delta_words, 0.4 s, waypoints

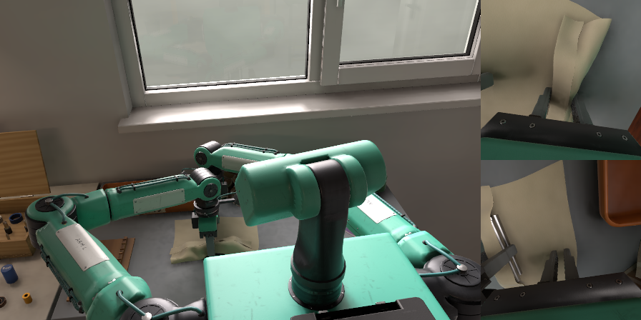R -113 811 976, 4 97 -26, -6 26 96, 12. L -121 811 848, 1 100 -9, 6 -9 -99, 36. Base. Camera 829, -2 52 85, 100 4 0

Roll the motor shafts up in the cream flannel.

R down 2 tipaway 0 open 1 L right 1 down 1 near 7 tipaway 3 close 3
